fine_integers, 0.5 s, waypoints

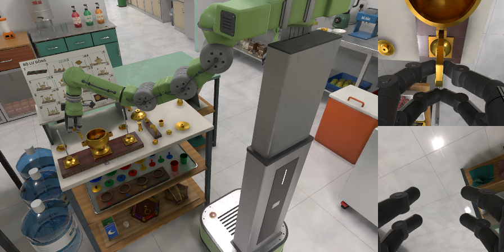R 390 -464 234, 22 -10 -97, 42 91 0, 45, tips 18 -31 147, 18 31 147, -18 30 147, -18 -31 147. L 457 711 208, 1 30 -95, -100 0 -2, 1, tips 19 6 146, 18 -10 146, -18 -4 145, -18 5 145. Base. Camera -589 724 901, 68 -41 -61, -53 -85 -3
39037,-46359,23353,6212,28327,-790,4537,1836,-3081,14653,1843,3056,14652,-1842,3049,14655,-1842,-3122,14655,45703,71127,20807,-20576,20427,2986,91,1858,648,14613,1842,-1043,14649,-1842,-447,14477,-1842,468,14474,0,0,0

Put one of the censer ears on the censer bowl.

39039,-46361,23349,6216,28331,-770,4580,1837,-3103,14657,1842,3087,14658,-1842,3081,14661,-1842,-3154,14661,45724,71081,19619,-20548,20377,2921,0,1853,-2439,12525,1842,3374,11334,-1842,3340,11485,-1842,-3322,11482,19,17,-1
